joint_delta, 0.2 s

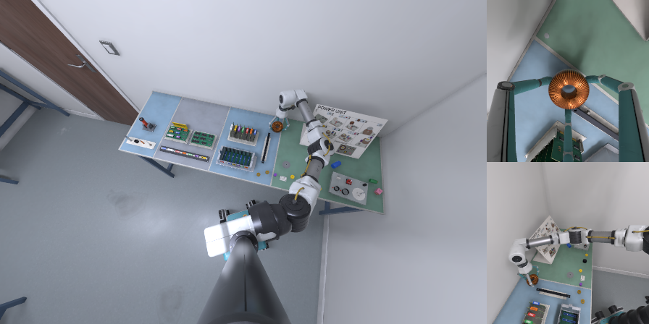R joints 59 50 -50 58 -115 92 23, 622 -448 901, 0 0 -100, -93 38 0, 76, tips 0 -42 198, 39 24 199, -38 23 199. Torso joints 429. Base. Camera 41 -26 1928, 34 -9 -93, -27 -96 0

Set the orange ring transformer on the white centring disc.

R449594519610548505519485t500541488i448468480m551469480 B500500500
